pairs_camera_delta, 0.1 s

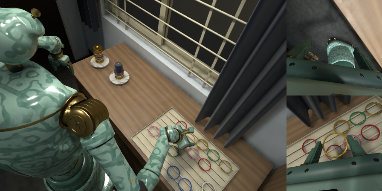R 248 229 954, 66 25 71, 35 74 -58, 67. L -509 -159 1138, -5 62 79, 96 23 -13, 110. Base. Camera 980, 5 -62 -78

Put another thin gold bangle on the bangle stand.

R: position x=-35 y=-41 z=+20 rotation rx=+0.6 ry=-4.2 rz=-4.9 grip=-4 | L: position x=+0 y=+0 z=+0
